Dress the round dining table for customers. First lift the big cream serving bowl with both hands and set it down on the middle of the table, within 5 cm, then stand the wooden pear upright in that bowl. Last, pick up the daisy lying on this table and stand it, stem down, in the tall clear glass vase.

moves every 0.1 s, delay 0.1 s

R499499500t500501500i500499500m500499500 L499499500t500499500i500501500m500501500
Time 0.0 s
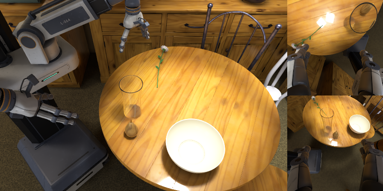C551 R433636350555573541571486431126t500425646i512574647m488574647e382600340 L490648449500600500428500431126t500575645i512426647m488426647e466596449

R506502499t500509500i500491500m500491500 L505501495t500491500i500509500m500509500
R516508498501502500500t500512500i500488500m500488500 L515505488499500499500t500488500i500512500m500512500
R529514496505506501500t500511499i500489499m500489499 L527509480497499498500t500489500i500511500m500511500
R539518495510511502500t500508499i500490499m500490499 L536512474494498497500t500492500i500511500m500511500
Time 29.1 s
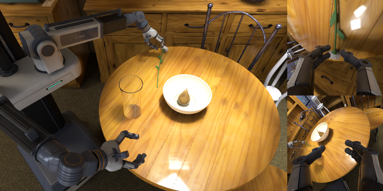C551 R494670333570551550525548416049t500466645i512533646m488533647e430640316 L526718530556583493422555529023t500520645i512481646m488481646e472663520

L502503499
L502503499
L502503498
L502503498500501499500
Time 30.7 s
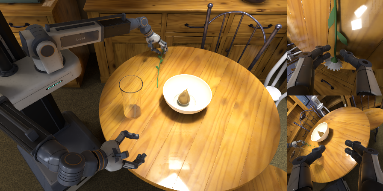C551 R494670333570551550525548416049t500466645i512533646m488533647e430640316 L531726529556582492423556531023t500520645i512481646m488481646e477670519

L502502499
L499498500
hold
hold
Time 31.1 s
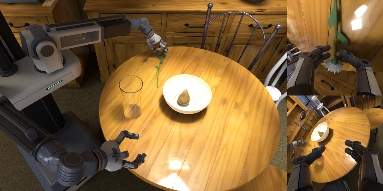C551 R494670333570551550525548416049t500466645i512533646m488533647e430640316 L532727529556582492423556531022t500520645i512481646m488481646e477671519

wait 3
Lt500498500i500502500m500502500
Lt500496500i500505500m500504500
Lt500496500m500504500
Lt500496500i500505500m500505500
Lt500496500i500505500m500505500
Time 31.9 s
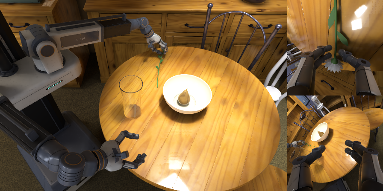C551 R494670333570551550525548416049t500466645i512533646m488533647e430640316 L532727529556582492423556531015t500517645i512485646m488484646e477671519

Lt500496500i500505500m500505500
Lt500496500i500505500m500505500
Lt500496500i500505500m500505500
Lt500496500i500505500m500505500
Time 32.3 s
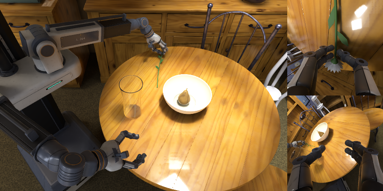C551 R494670333570551550525548416049t500466645i512533646m488533647e430640316 L532727529556582492423556531006t500512645i512490647m488489647e477671519

Lt500501500i500500499m500505500
L499499500t500497499i500502499m500502499
Lt500494497i500504498m500503498
Lm500502498
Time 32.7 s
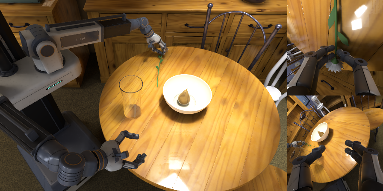C551 R494670333570551550525548416049t500466645i512533646m488533647e430640316 L532727529556582492423556531003t500512646i512491647m488492647e477671519

Li500505498m500504498
hold
hold
L499488498
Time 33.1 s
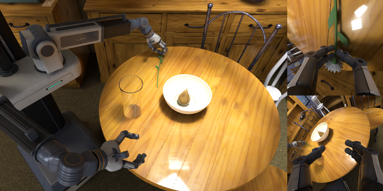C551 R494670333570551550525548416049t500466645i512533646m488533647e430640316 L532727529556582492423556531002t500510645i512492646m488492646e477671519

L498475494
L496461486
L494451479501500499500
L492445473503500498500
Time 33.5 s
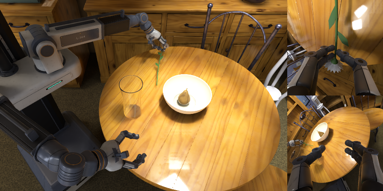C551 R494670333570551550525548416049t500466645i512533646m488533647e430640316 L531715525556582492423556531002t500510645i512492646m488492646e476663517

L492443469505500498500
L491443467507501497500
L491444466507501497500
L490445465508500497500
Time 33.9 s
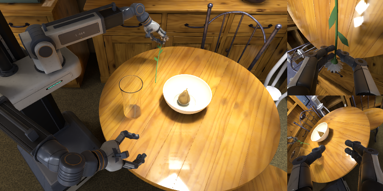C551 R494670333570551550525548416049t500466645i512533646m488533647e430640316 L527691512559580499425556536001t500510645i512492646m488492646e470645502

L490445465509499497500
L489445464509499498500
L489446464509500498500
L489446464510500498500
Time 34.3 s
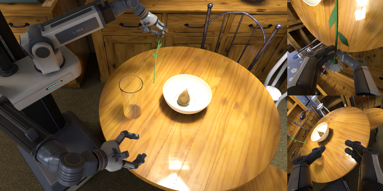C551 R494670333570551550525548416049t500466645i512533646m488533647e430640316 L523668497562578510427553542001t500510645i512492646m488492646e463628484

L488447463511499499500
L488448462511499499500
L487448462512499499500
L487449461513499499500
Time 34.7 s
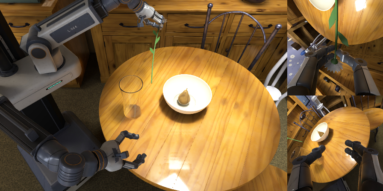C551 R494670333570551550525548416049t500466645i512533646m488533647e430640316 L519646481563574523427547550001t500510645i512492646m488492646e458612466

L486450460514499499500
L485452460515499500500
L484454459516498500500
L484457459517498501500
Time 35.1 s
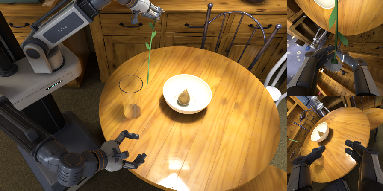C551 R494670333570551550525548416049t500466645i512533646m488533647e430640316 L512624464563567539427536558001t500510645i512492646m488492646e453599445

L484460459518499501500
L484463458520499501500
L483466457522498502500
L483470457524498503500
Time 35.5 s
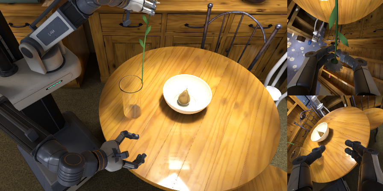C551 R494670333570551550525548416049t500466645i512533646m488533647e430640316 L506609449562556555425521563001t500510645i512492646m488492646e450590423

L483474457526498503500
L483480460525499503500
L484485465521499503500
L487491472515499502500
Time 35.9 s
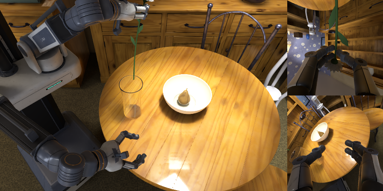C551 R494670333570551550525548416049t500466645i512533646m488533647e430640316 L498597429559533574424492564001t500510645i512492646m488492646e446590400

L491497478510499501500
L494499488505500501500
hold
hold
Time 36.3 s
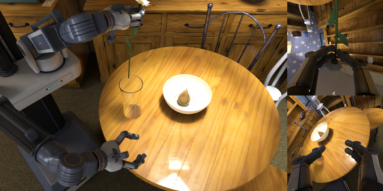C551 R494670333570551550525548416049t500466645i512533646m488533647e430640316 L495595421558524578423483562001t500510645i512492646m488492646e444593389

hold
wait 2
L499499502
L500500502
hold
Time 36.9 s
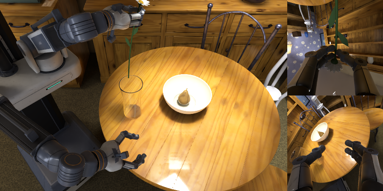C551 R494670333570551550525548416049t500466645i512533646m488533647e430640316 L495595422558524578423483562001t500510645i512492646m488492646e444593389

hold
hold
L499508499
L500518499
L501528499499500500500
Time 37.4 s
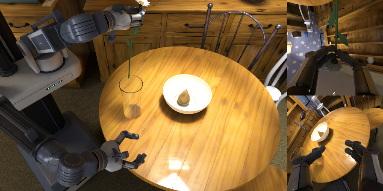C551 R494670333570551550525548416049t500466645i512533646m488533647e430640316 L495597422558524578423483562001t500510645i512492646m488492646e444595389

L502536501498499501500
L502543502498499501500
L501545503497500501500
L501546504497500502500
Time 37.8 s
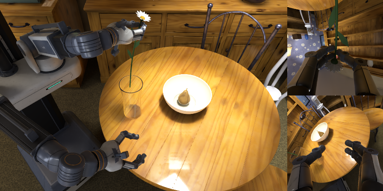C551 R494670333570551550525548416049t500466645i512533646m488533647e430640316 L496612422557526578423484561001t500510645i512492646m488492646e445607390

L500546504497500502500
L500546503497500502500
L500545503496500501500
L500543503496500501500i500504499m500505498
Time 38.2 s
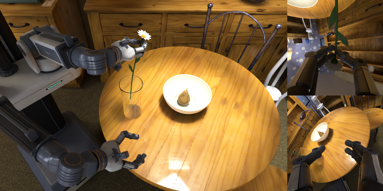C551 R494670333570551550525548416049t500466645i512533646m488533647e430640316 L497630423556529577423484562001t500510645i512492646m488492646e444621392

L499539503
L498533502498500501500
L498527500498500501500
L499519500
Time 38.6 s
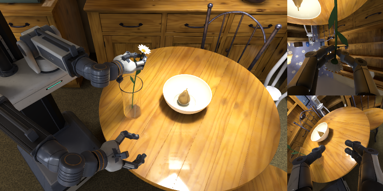C551 R494670333570551550525548416049t500466645i512533646m488533647e430640316 L497651424556533576423486562001t500510645i512492647m488492646e444634394

L499512500
L498505500
hold
hold
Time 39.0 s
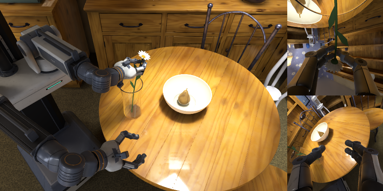C551 R494670333570551550525548416049t500466645i512533646m488533647e430640316 L497657424556534576423486563001t500510645i512492647m488492646e444638394

hold
Lt500498499i500502499m500502499
Lt500501500i500501500m500501500
Lt500501500i500498500m500498500
Lt500502500i500497500m500497500
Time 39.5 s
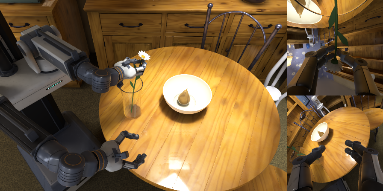C551 R494670333570551550525548416049t500466645i512533646m488533647e430640316 L497657423556534576423486563003t500512645i512492647m488492646e444638394

Lt500503500i500496500m500496500
Lt500508500i500491500m500491500
Li500491500m500491500
Lt500505500
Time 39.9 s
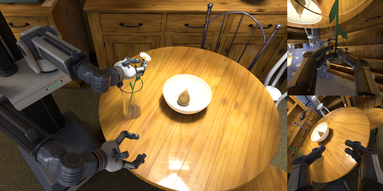C551 R494670333570551550525548416049t500466645i512533646m488533647e430640316 L497657423556534576423486563009t500514645i512488647m488488646e444638394

hold
Lt500501500
L497499497t500508500i500492500m500492500
L492499490t500516500i500484500m500484500
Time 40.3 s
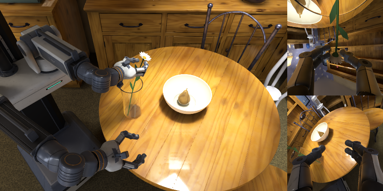C551 R494670333570551550525548416049t500466645i512533646m488533647e430640316 L496657423556534576423486563024t500521645i512480647m488480647e444638394

L485499482500501500500t500522500i500479500m500478500
L480498474t500516500
L476498469500501500500
L475498467
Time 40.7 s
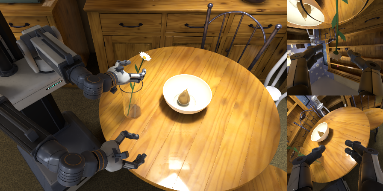C551 R494670333570551550525548416049t500466645i512533646m488533647e430640316 L490657414557534575424486564065t500542646i512460647m488459647e439638389

L475499468500501500500
L477499470
L480499475
L485499481
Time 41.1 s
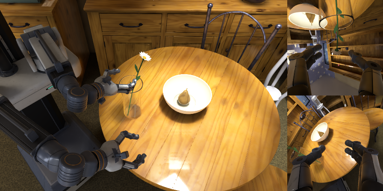C551 R494670333570551550525548416049t500466645i512533646m488533647e430640316 L481657402558534574425486565069t500544645i512458647m488457647e431638378

L491499489500501501500
L496499496
L499499500499500500500
hold
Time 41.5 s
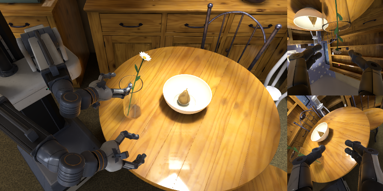C551 R494670333570551550525548416049t500466645i512533646m488533647e430640316 L477657396558534574426485565069t500544645i512458647m488457647e428638373

hold
hold
hold
hold
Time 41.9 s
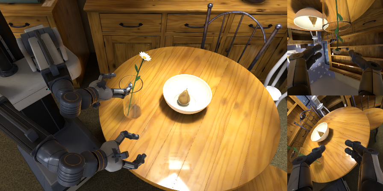C551 R494670333570551550525548416049t500466645i512533646m488533647e430640316 L477657396558535574426486565069t500544645i512458647m488457647e428638373

hold
hold
hold
hold
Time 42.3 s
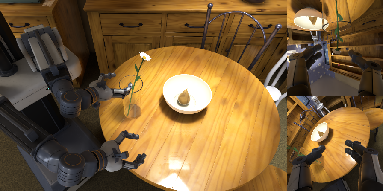C551 R494670333570551550525548416049t500466645i512533646m488533647e430640316 L477657396558535574426486565069t500544645i512458647m488457647e428638373

done
